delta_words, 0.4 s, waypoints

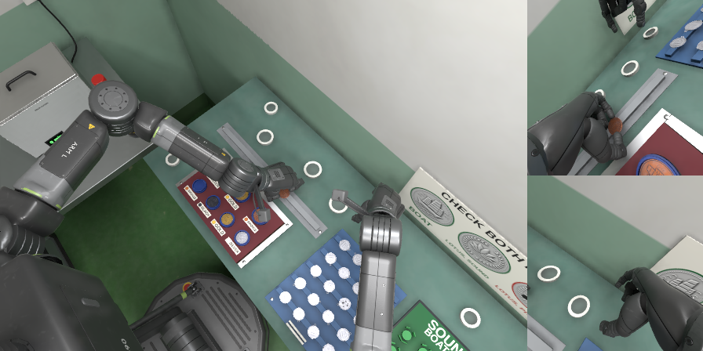R 177 829 267, -18 97 16, 65 0 76, 48, tips 15 4 124, 15 90 124, 6 43 74, -10 40 66, -21 39 59. L -24 910 335, 0 100 0, -91 0 -41, 17, tips 17 -23 106, 18 -66 107, 6 -44 73, -10 -40 65, -21 -39 59. Base. Camera 911, -8 92 39, 100 9 0

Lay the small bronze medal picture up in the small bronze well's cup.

R right 0t500500500i500500500m500500499r500500500l500500500 L left 3 up 20 close 4t500497499i500503499m500500496r500500496l501500497
